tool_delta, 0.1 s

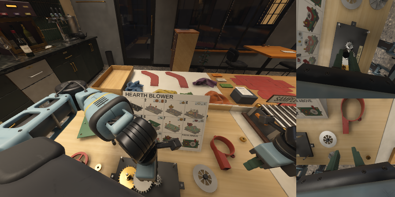R 352 378 103, 1 100 1, 99 -1 13, 36. L 23 416 108, 23 97 -2, -9 0 -100, 17. Base. Camera 559, 0 65 76, 100 0 0

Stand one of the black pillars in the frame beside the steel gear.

R500500500 L537537522500500500484 B500500500
